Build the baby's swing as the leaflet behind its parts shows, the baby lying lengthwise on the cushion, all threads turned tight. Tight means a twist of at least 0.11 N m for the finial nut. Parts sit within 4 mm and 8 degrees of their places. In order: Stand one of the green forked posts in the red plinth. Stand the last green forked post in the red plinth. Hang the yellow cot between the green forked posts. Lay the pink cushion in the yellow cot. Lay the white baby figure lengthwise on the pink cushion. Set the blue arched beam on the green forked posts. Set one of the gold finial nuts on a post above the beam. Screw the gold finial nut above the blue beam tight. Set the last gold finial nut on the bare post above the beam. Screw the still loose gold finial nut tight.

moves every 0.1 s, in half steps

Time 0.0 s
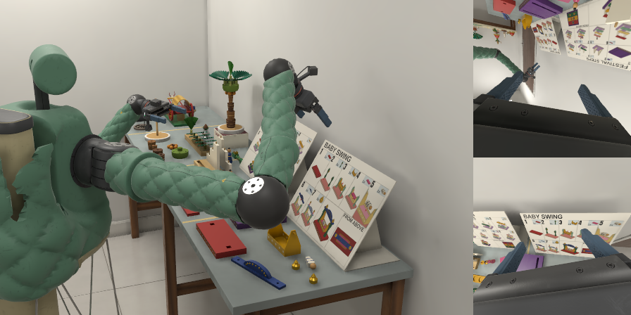C520 R560618668555573539557501418110e512626531 L438650798580507440560489579110e313729782

R497496499 L497498499
R497492499 L497494499
R496484500e507490508 L497486499e506488500
R496474500e507476506 L496474500e504476500
R497462499e505464507 L496462500e504464500
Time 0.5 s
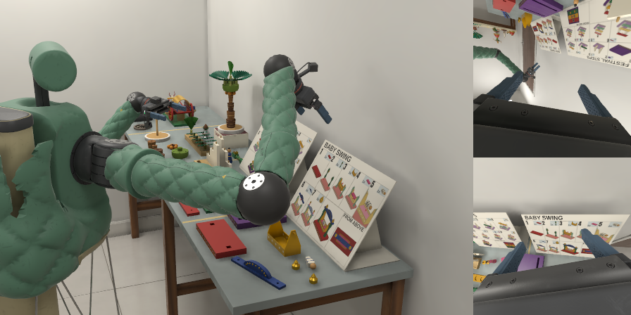C520 R560615668555573539557501418110e512623531 L438647798580507440560489579110e314727782

R497452497e507462508 L496454500e505458502
R497444499e511460513 L497444499e508452505
R496448500e511460511 L497450499e508454504
R496456500e507460508 L497456499e506458500
R497456499e507458506 L497458499e506458498
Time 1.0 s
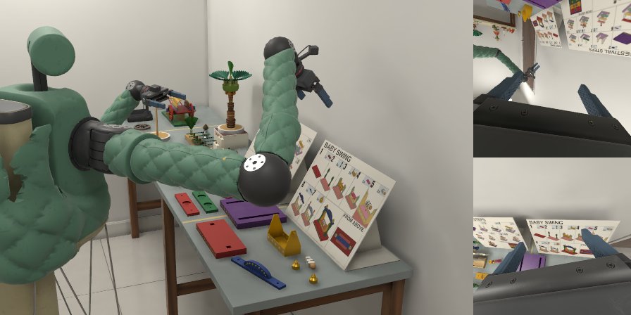C520 R560602668555573539557501418110e512613532 L438634798580507440560489579110e314715782

R497454499e507456506 L497456499e506456500
R496454500e507456506 L497454499e506456500
R496454500e507458508 L496454500e506456500
R497452499e507456508 L496452500e506454500
R497454499e507456506 L497454499e504456500
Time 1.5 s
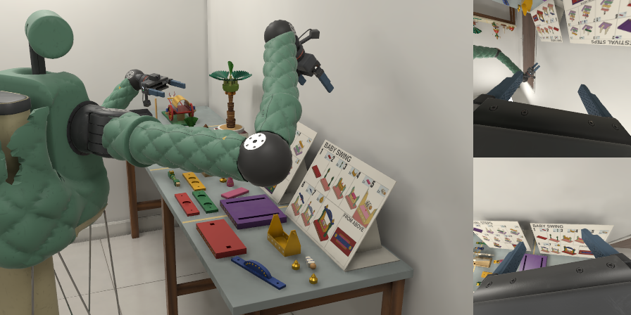C520 R560592668555573539557501418110e512601532 L438624798580507440560489579110e314704782

R496452500e507458506 L497454499e505456502
R496454500e507462508 L497456499e507458502
R497456499e507462508 L496458500e506460500
R497458499e507460508 L497458499e506458500
R495454498e507458508 L497454499e506456500
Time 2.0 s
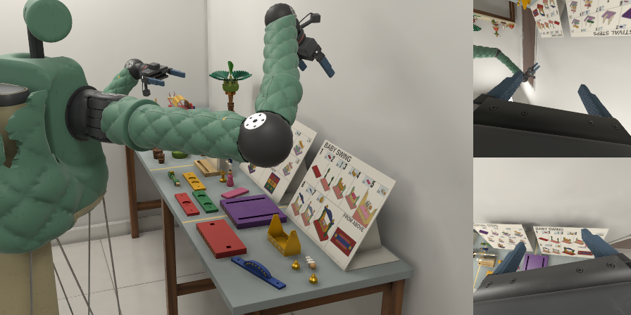C520 R560580668555573539557501418110e512590532 L439612798580507440560489579110e314693782

R495452498e507456508 L497452499e506454500
R497456499e505456507 L496456500e506456498
R497462499e503454503 L496464500e502460495
R496472500e503466503 L496476500e503472497
L497488499e506486498
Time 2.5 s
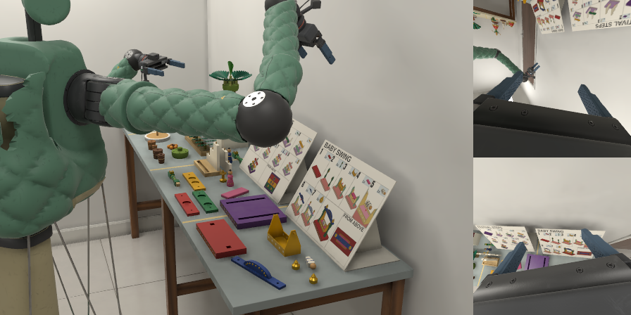C520 R560571668555573539557501418110e511579531 L438603798580507440560489579110e313682782

L497496499
hold
hold
hold
hold
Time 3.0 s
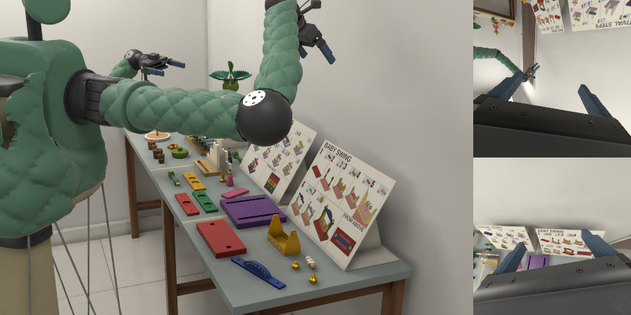C520 R560571668555573539557501418110e511578531 L439603798580507440560489579110e313682781

B499501496
B498504488
B496508478
B495511469
B493515459
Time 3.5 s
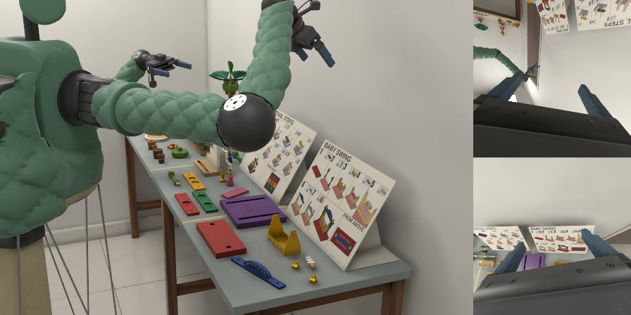C520 R558571656558573536552501415110e502578522 L445603793576507436565489575110e318682784

R495494498 B492518450
B490521443
B489523436
B489525429
B489527425
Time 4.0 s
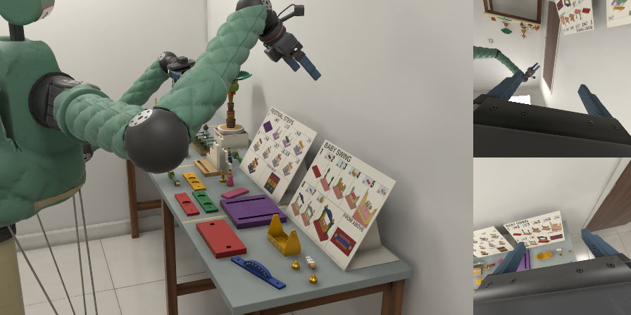C520 R543571607565573521530501405110e461578493 L466603767558507419581489557110e339682789

B488529421
B487530417
B487530416
B487529418
B487529418
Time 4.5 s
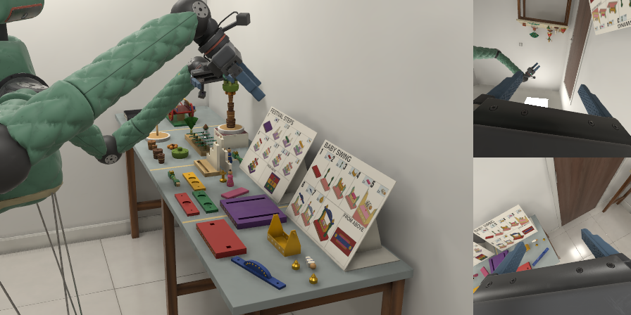C520 R508571553568573501500501400110e397578470 L483603729531507405595489530110e368682788

B488528422
B488527425
B489525431
B490523436
B491520445
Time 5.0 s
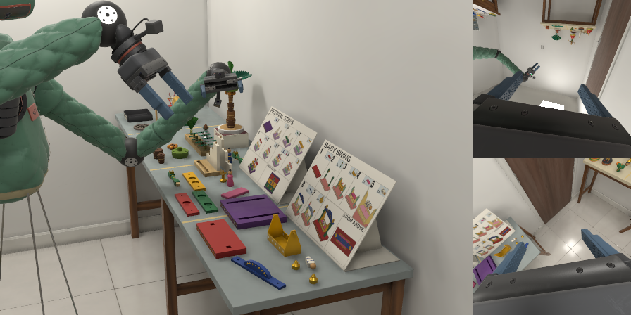C520 R468571518566573483475501403110e337578466 L488603695506507400599489505110e393682781

B492517451
B493514461
B495511470
B496507479
B498503489
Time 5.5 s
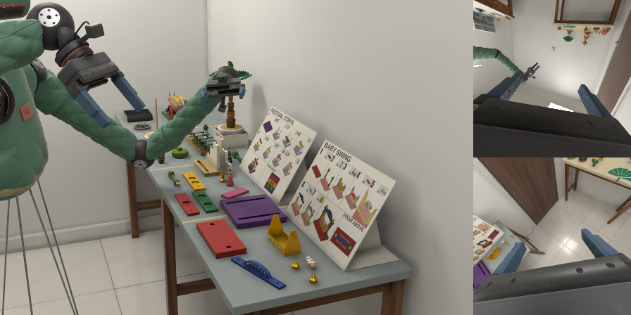C520 R446571506563573476463501407110e306578470 L488603679494507400599489493110e405682774

hold
hold
hold
hold
hold
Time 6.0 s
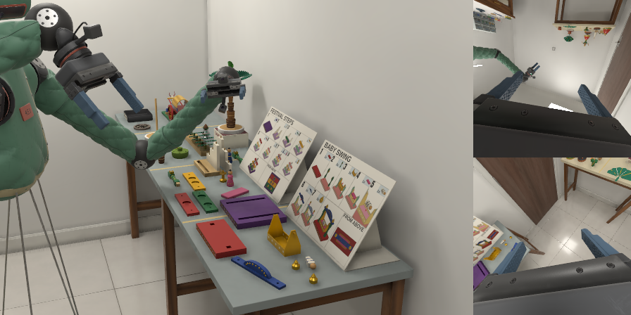C520 R446571506563573475463501407110e305578471 L488603678494507400599489493110e405682774

hold
hold
hold
L501502525504500500460
L502508552510498503460
L506516585514498503460
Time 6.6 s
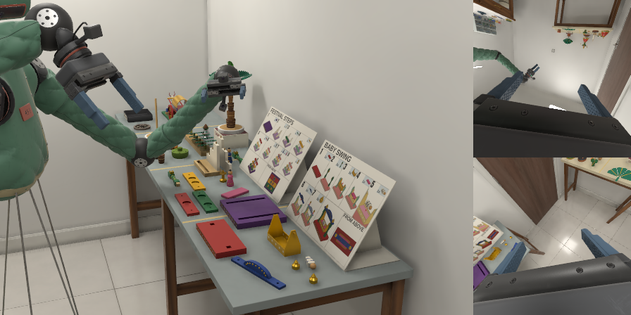C520 R446571505563573476463501407110e305578471 L488604683495510401599490493101e404681778

L508522606519498506460
L509524616521498505460
L511526615521496505478e484464566
L512528613522496507500e484466559
L511530609522496507500
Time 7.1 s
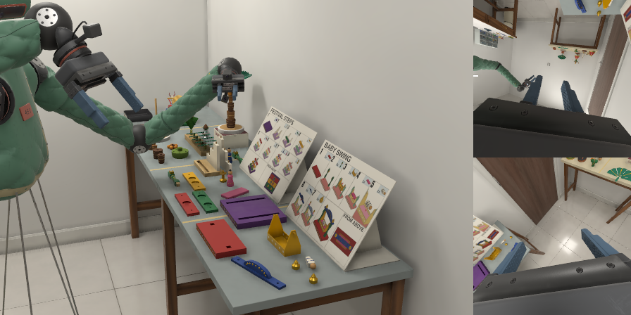C520 R446571506563573475463501407110e305578471 L491612712496528404600496495038e398672797

L510532614523496504500
L510534612523496504500
L510534612523496504500
L511536615524494506500
L511538611521494505500e482468539
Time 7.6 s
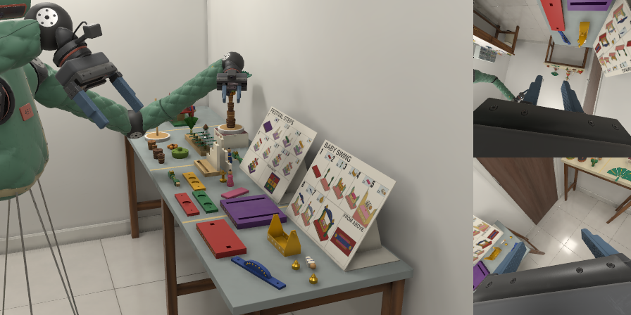C520 R446571506563573475463501407110e305578471 L495621742498547412600502499038e391662814

L510540612521494505500e485470533
L510542607521494505500
L509544610523494504500
L510546607523494504500e482454543
L510546607520494503500e480444548
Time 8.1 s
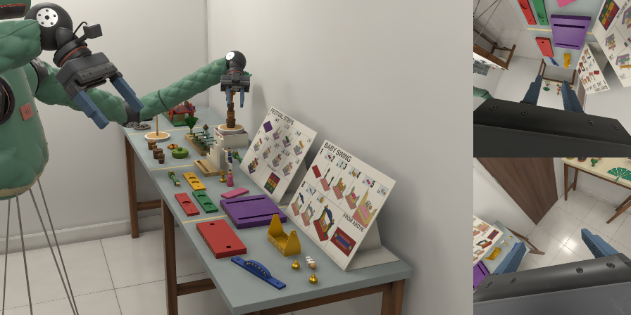C520 R446571506563573475463501407110e304578471 L498633770500563422600506505038e385653825

L509548610520494503500
L509552610522494502500
L510556607523492504500
L510556607523492504500
L510558601522492502500
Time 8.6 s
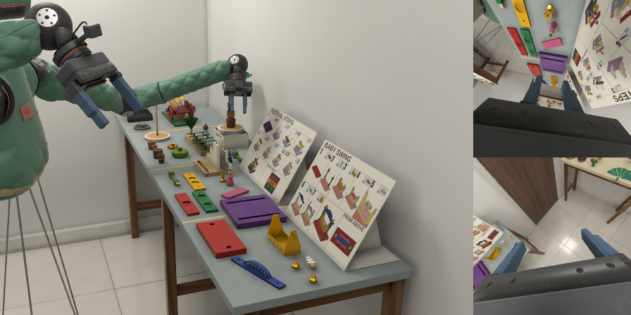C520 R446571506563573475463501407110e304578471 L502648799502577436599508513038e380643833

L509562599524492502500
L509562599522492502500
L508564597522492501500
L508570597522492501500
L507574593522492501500
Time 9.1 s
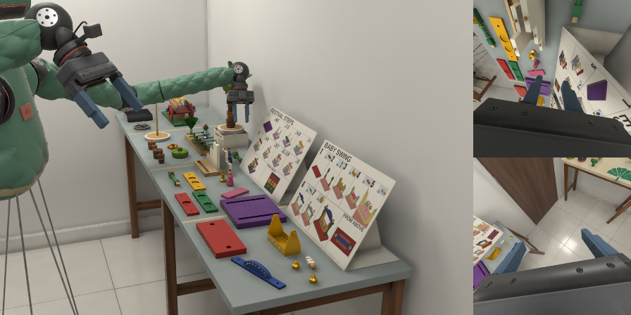C520 R446571506563573475463501407110e304578471 L504664823504587451598507520038e379639835

L508576591522492502500
L509578588522490502500e522506483
L508582585523490500500
L506586579523490500500
L502586574522492501500
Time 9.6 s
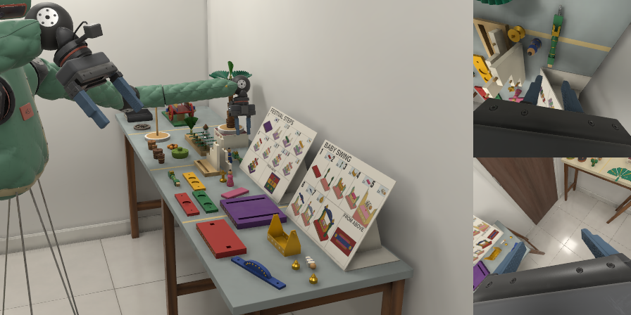C520 R446571506563573475463501407110e304578471 L507687848506595471595503530038e381640834

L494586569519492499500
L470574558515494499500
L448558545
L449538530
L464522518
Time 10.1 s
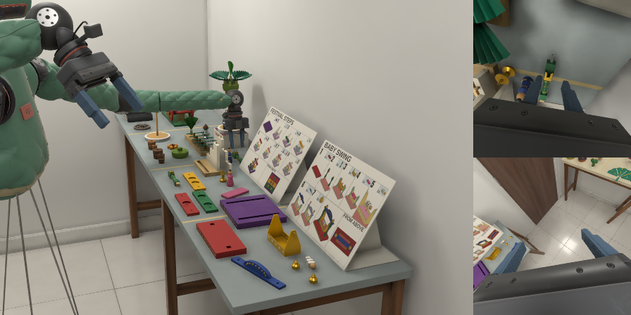C520 R446571506563573475463501407110e304578471 L500705862507598480594501534038e375643836

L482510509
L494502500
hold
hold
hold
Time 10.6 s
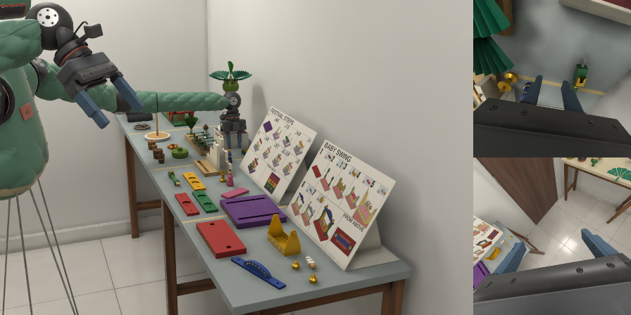C520 R446571506563573475463500407110e305578471 L497707863507598480594500534038e373643836

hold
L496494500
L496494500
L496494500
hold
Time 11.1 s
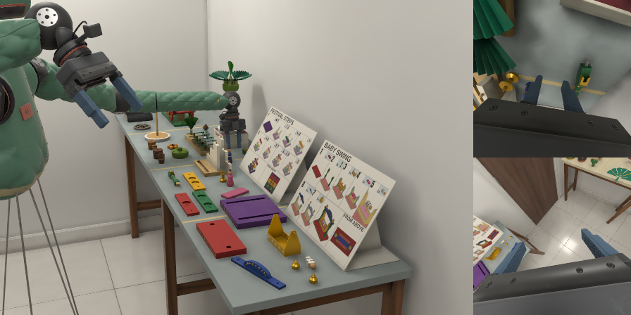C520 R446571506563573475463500407110e304578471 L497707863507598480594500534038e372643837

hold
L504492500505496502500
L511484502510492505500
L520476501515486507500
L524474502520482508500
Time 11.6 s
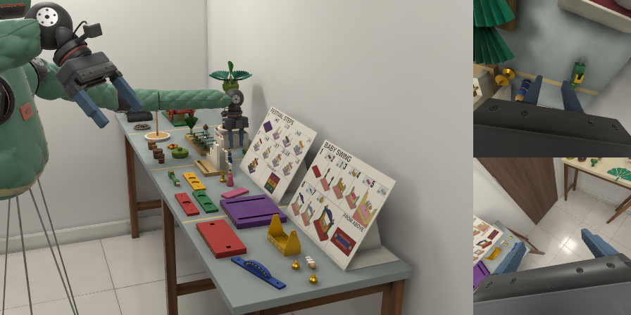C520 R446571506563573475463500407110e304578471 L500704864504599489591501541038e375642836

L531478508520482508500
L531490520518486508500
L529510538512492504500
L527526550
L519526544
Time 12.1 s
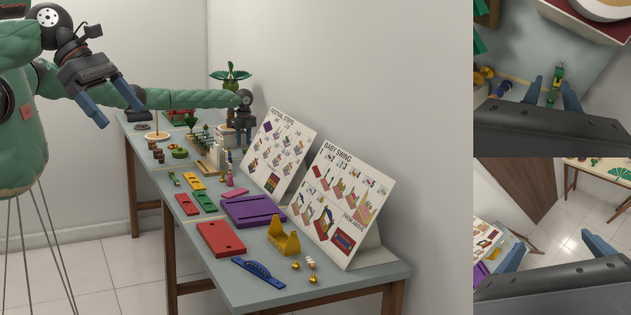C520 R446571506563573475463500407110e304578471 L508706872500600500587500549038e388639830

L510516528
L501506515
hold
L498496501
L498498501
